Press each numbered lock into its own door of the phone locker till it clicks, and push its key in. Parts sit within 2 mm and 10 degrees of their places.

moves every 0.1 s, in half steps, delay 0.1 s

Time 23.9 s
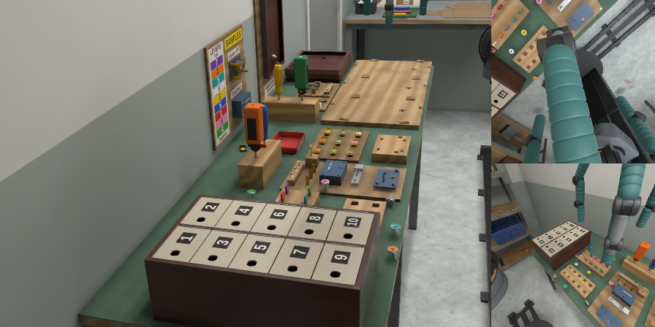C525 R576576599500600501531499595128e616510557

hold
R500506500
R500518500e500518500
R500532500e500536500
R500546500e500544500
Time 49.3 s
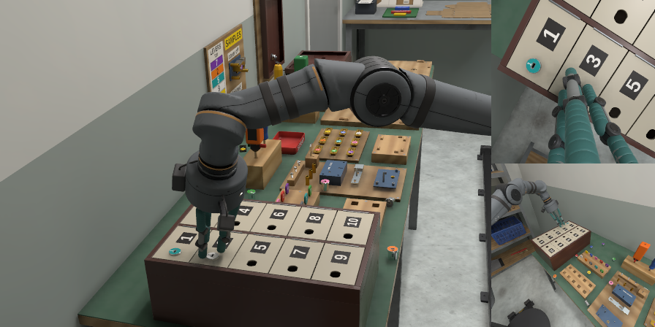C525 R472651492484593533557482580023e542577472

hold
R500500500
hold
R500506500
R500516500
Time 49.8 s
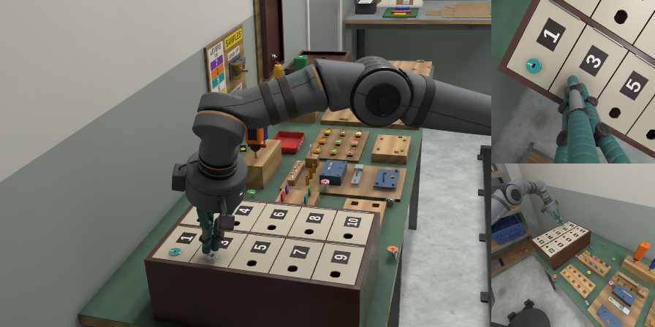C525 R472652492484593533557482580005e542577472

R500524500
R500526500
R500534500
R500540500
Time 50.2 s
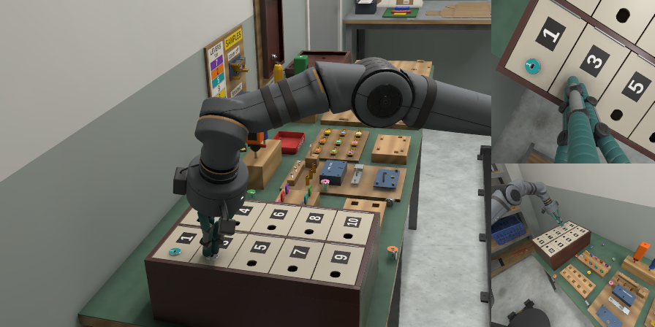C525 R472653492482593533557483580003e542577472

R500542500
hold
hold
R500530500
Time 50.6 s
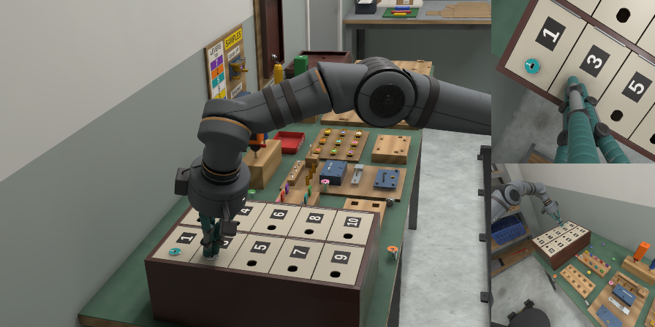C525 R472653492482593533557483580003e542577472

R500516500
R503498506499498494500
R512482515499494494540
R533476541495478487540
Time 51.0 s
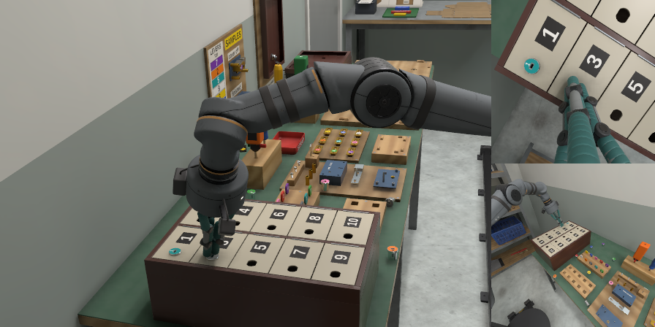C525 R472653493485593532556481581004e543575473

R557478566487462475540e520448560
R567486585485452469540
R570492587483448470540
R571494585481448472540
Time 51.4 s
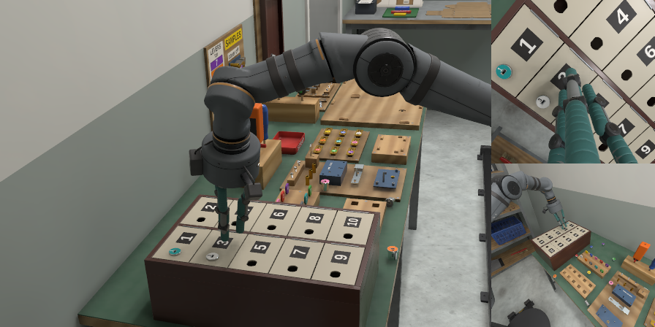C525 R484649508494598521526481595035e547564488

R573492585479448474540
R574492587477446476540
R572492587475446476540
R572492587474448479540
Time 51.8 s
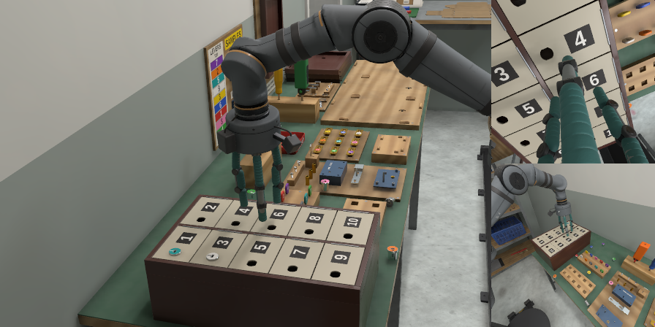C525 R500647526506600505484496599071e551560508

R571496585472448481537
R569508583470448485500
R564526576470450487500
R546560555477462490500
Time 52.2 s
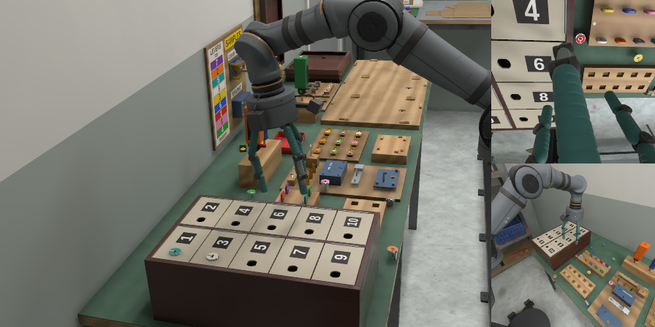C525 R514647542519598491452517586102e552562524

R528592533483476494500
R511608513
R502606504
R500582500502500502500
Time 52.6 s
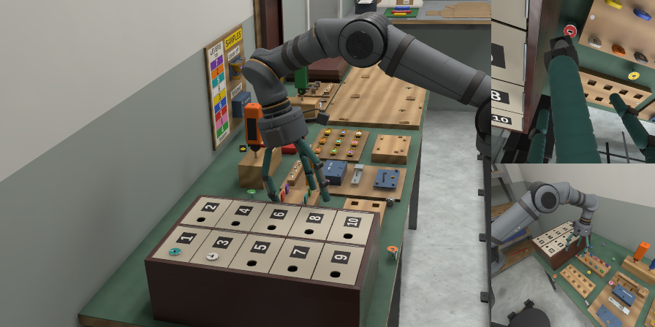C525 R521665551527595482438531572112e550574537

R498554500
R498524502
hold
R500500500
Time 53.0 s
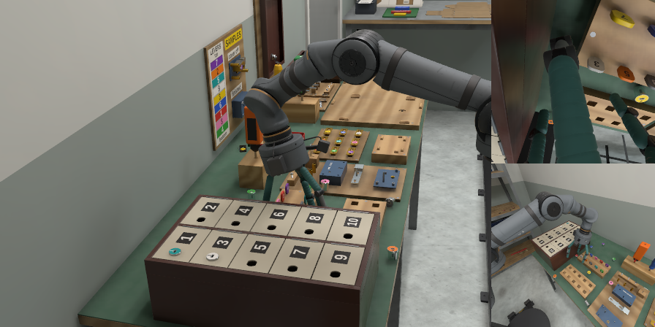C525 R522678551526595483437530572113e547581537

R500500498
R498502498
R496510500
R496522498
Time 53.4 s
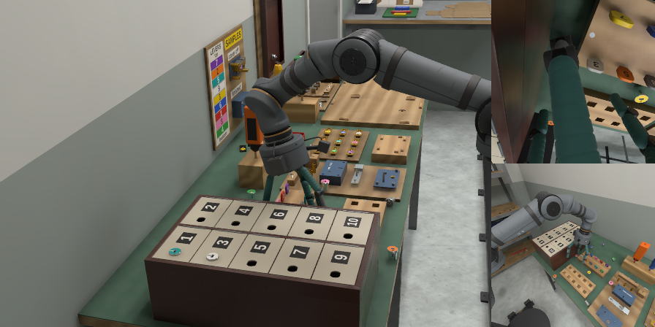C525 R521678551526595483437530572112e547581537

R496528500
R498530500
R500528500
R500522500
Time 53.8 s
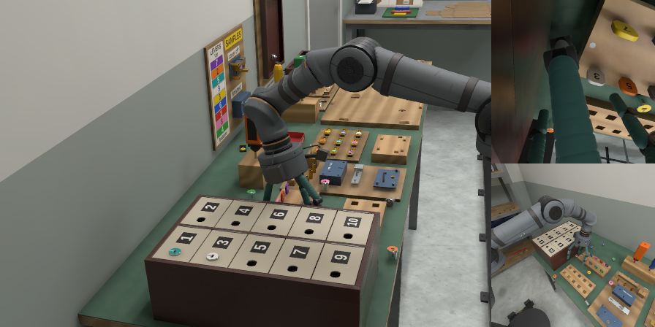C525 R521684551526595483437530572113e546586538

R502514502
R508508501
R512504499
R514500499
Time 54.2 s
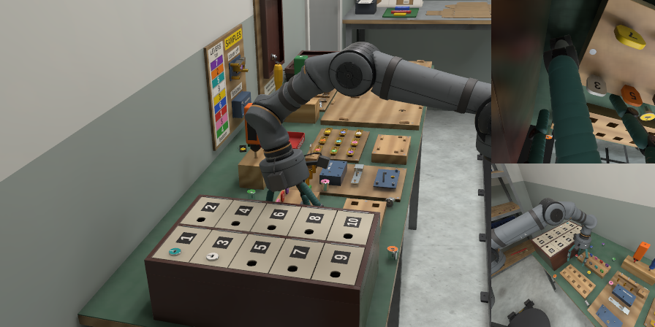C525 R522687551526595483437530572112e546586538

R516500498
R516500500e505492493
R516500500
R514498501
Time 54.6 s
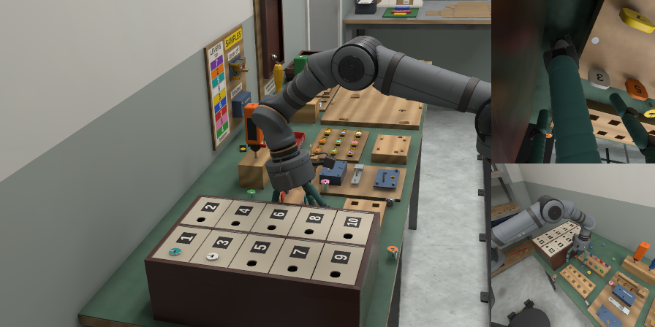C525 R525687551526595483437530572113e548583537

R514498502
R514500502
R510502499
hold
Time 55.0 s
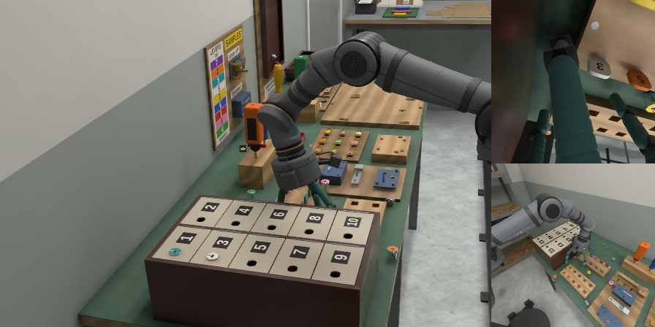C525 R528687551526595483437530572112e549581537

hold
hold
R496498498500496500500
R493498495500492500500
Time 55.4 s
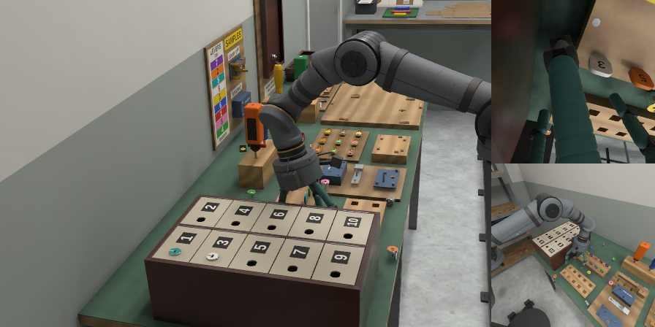C525 R528687551526595483436530571113e548581537

R493500493500492500500
R495500490500492500500
R501500490500492500500
R505500491500494500500
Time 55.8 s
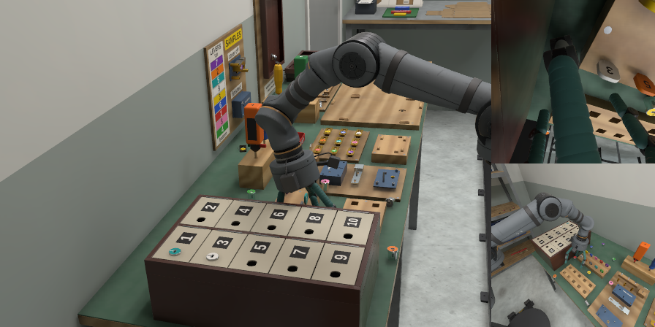C525 R527687549527595485432530567113e547581535

R508500499
R509500505
R511500507
R513500507
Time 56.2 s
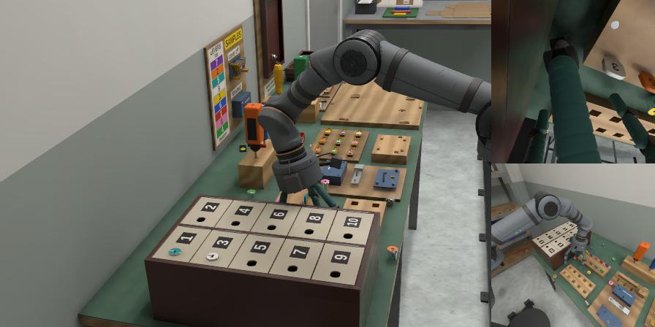C525 R529687549527595485431530566113e548580535

R513500505
R513498505
R503488506
R492476503
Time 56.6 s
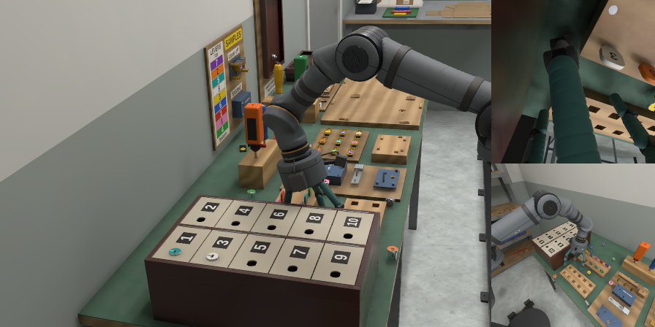C525 R531686550527595485431530566113e549578536

R486468503
R488466503
R490468503
R492474503500500500487
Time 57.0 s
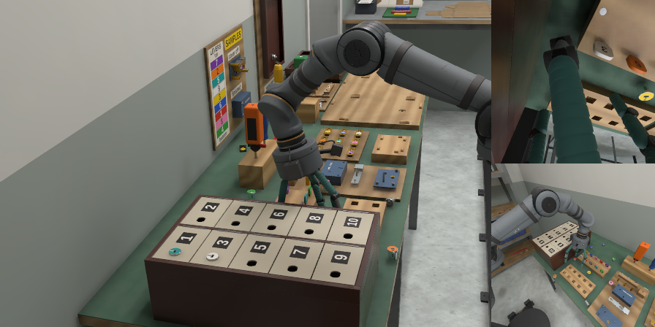C525 R529679551527595485431530566112e550575536

R492488499498502500500
R491500493496504498474
R491504491494504499500
R489504491494504499474
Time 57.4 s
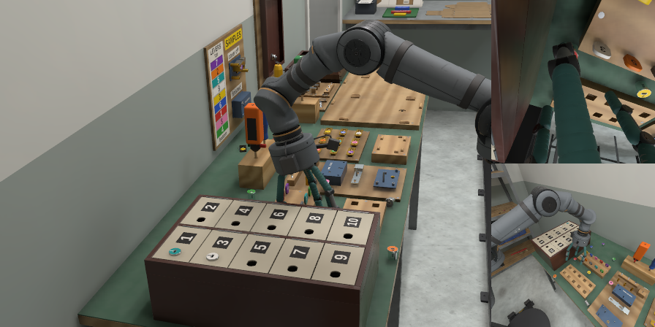C525 R527677550527595482433532567090e549577536

R491504493494504501500
R491504493494504501478
R491504491494504499500
R489504491494504499478
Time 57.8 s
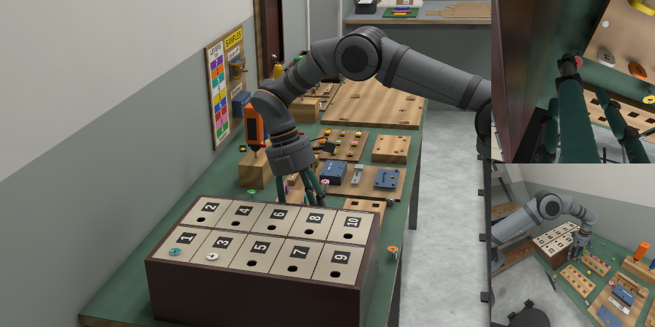C525 R525678548527594477435535567061e548580538

R491506491494506501500
R491504491494506501488
R491504493494504501500
R491504493496504500500
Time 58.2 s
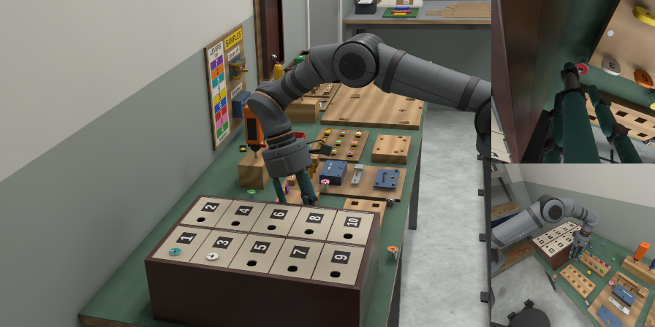C525 R523679546526592472438538568040e548584540

hold
hold
R500500498498500500500
hold
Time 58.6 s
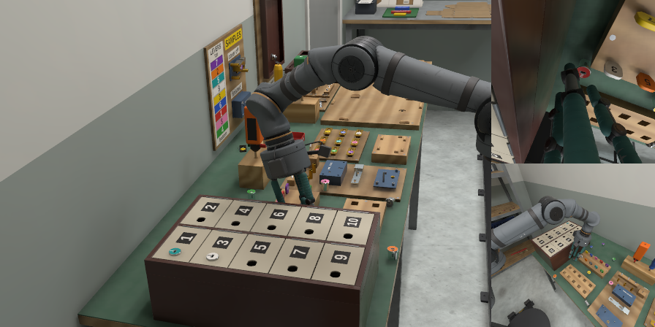C525 R522679546526592471439539569040e548584540

hold
R498504502498500498500
R496510504498500496500
R496516504498500496500
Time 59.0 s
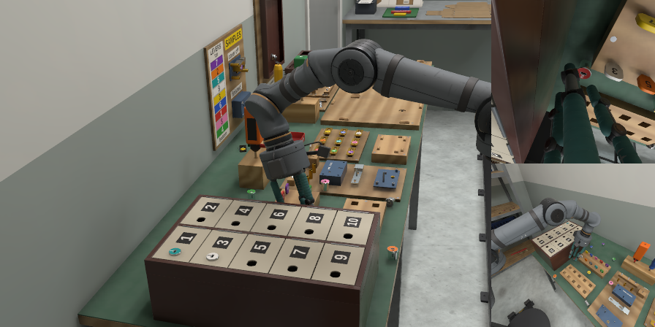C525 R522680546527591470439541568040e547588541

R498520500
R500516500
R500510500500500502486
R498506500
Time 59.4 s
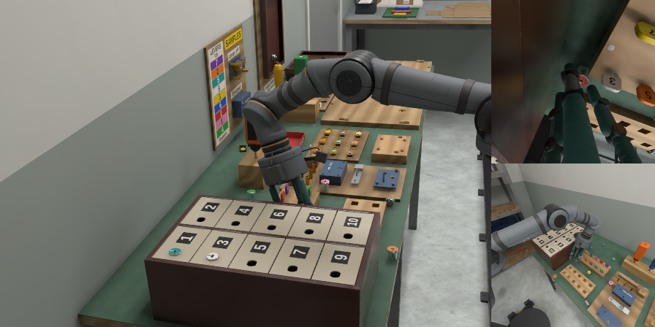C525 R521684546528591469439542568040e547592542

hold
hold
hold
hold
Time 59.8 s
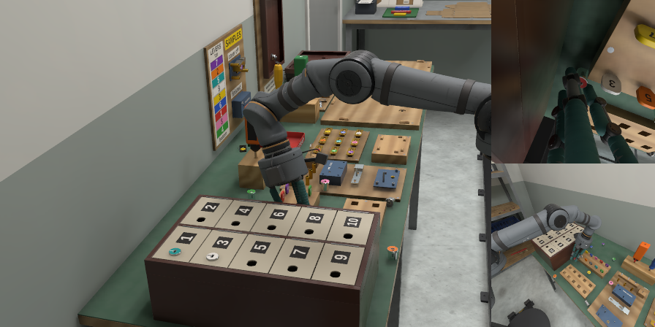C525 R521684546527591469439541568028e547592542

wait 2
R502482500
R502456500
R500420500
R500392500
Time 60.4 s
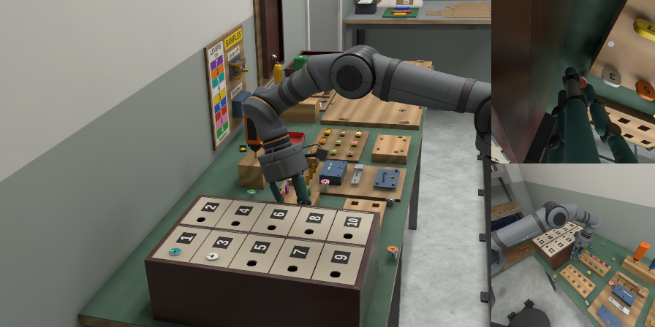C525 R521680546527591469439541568028e547588541

R496386498
R493396495500504498500
R485424492498526498500
R479452490498550498500
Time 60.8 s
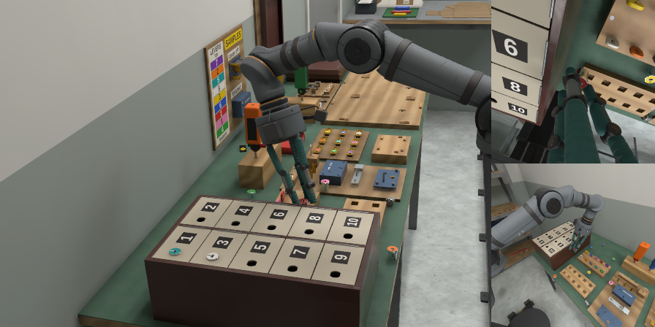C525 R520654546526591469441540570028e551574541

R473468491498562498500
R468474487498564498500
R462478486500564500500
R458484486500564500500e514478476
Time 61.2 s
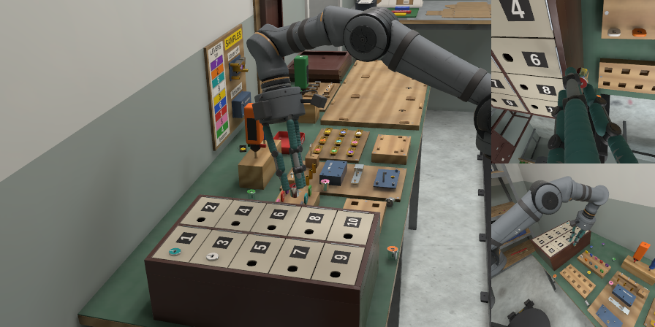C525 R513647543510591459479542589028e555569540

R458490484500564500500e511484469
R456494485500564500500
R456496487500564500500
R457496489500566500500
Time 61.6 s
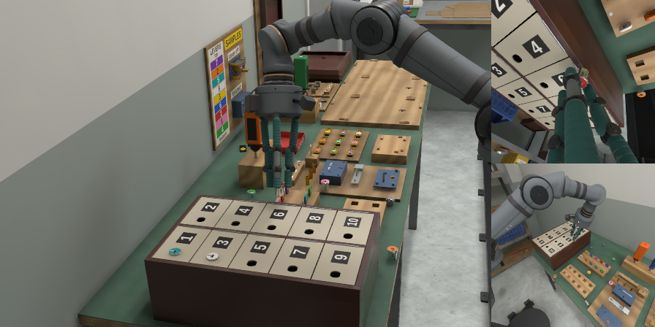C525 R504645540489591460524542588028e557565533

R459496488500566500500
R456496487502564500500
R456498487502564500500
R459498488500564500500
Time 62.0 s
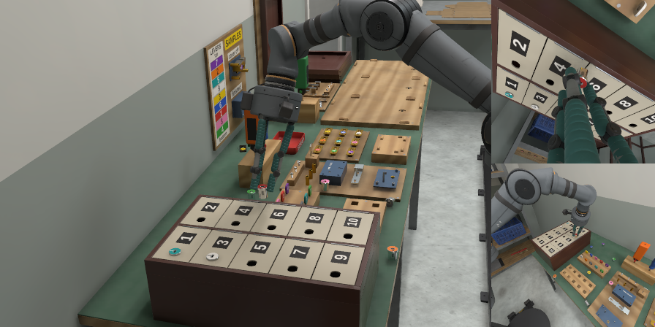C525 R496645538473591468558542570028e559562526

R461496488500564500500
R459496488500564500500
R459498488500564500500
R459498488502564498500
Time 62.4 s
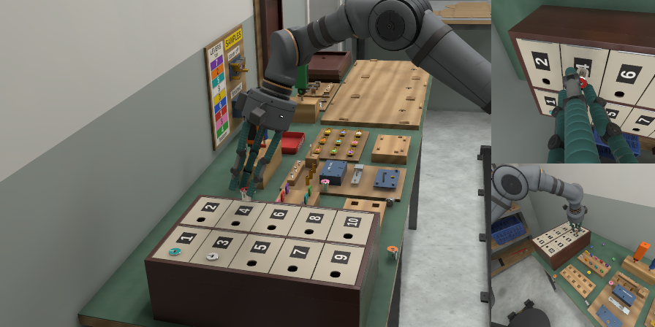C525 R487644535461591484584542534028e561560514

R461498488502566498500
R460498486500566500500e484516445
R461498488500564500500
R461498490502564500500
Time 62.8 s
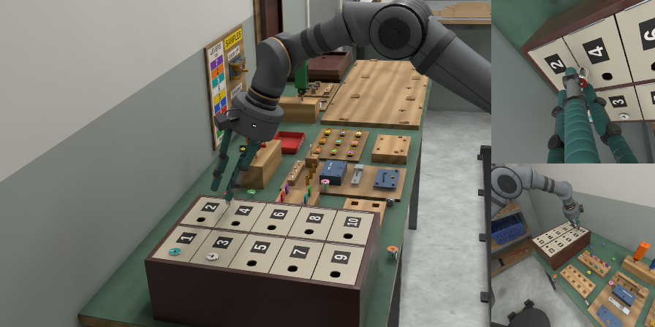C525 R477644533459591506590541484028e557563501

R461500490502566500500
R463502488502566500500
R465506490502564500500
R467510489500558500500
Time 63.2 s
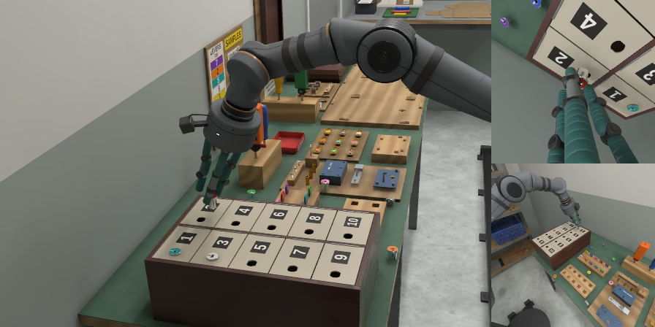C525 R468644530467591525572541445028e547572494

R475512495500538500500
R486514498500516502500
R496508498500504502500
hold
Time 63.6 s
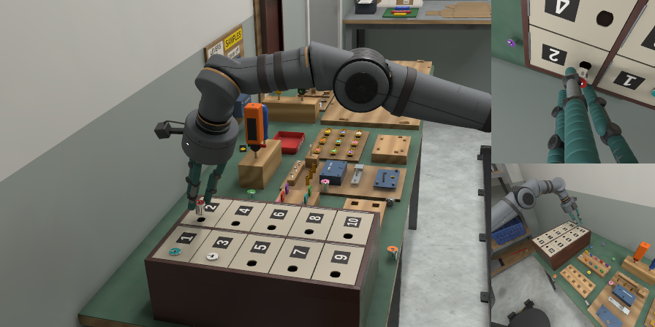C525 R464646529474591532557541429028e541579494

hold
hold
hold
hold
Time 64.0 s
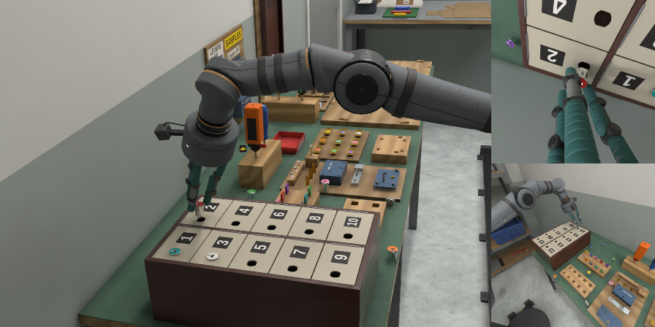C525 R464646529474591532557542429028e541579494

hold
hold
R500506500
R500512500
R500520500
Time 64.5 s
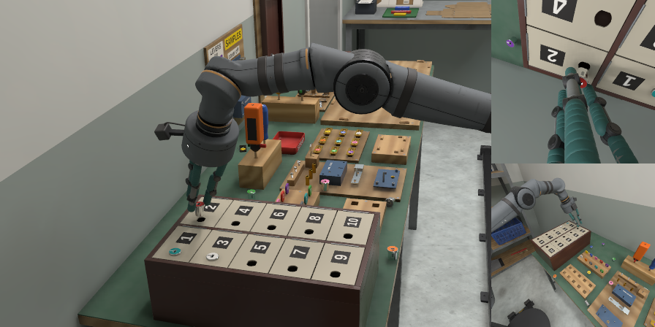C525 R464647529474591532557542429028e541580493

R500526500
R500524498
R500518500
R500510500
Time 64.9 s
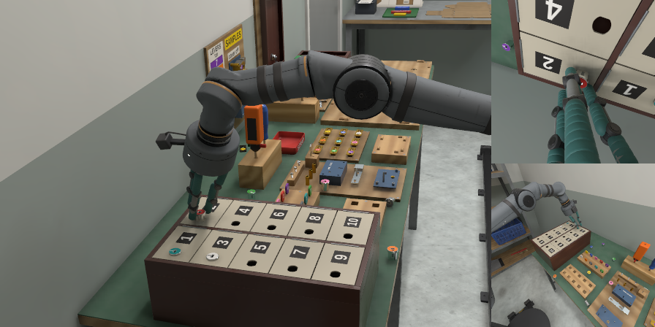C525 R464652529474591532557542429028e541582493

R500504500
hold
hold
R500500500500502500510
hold
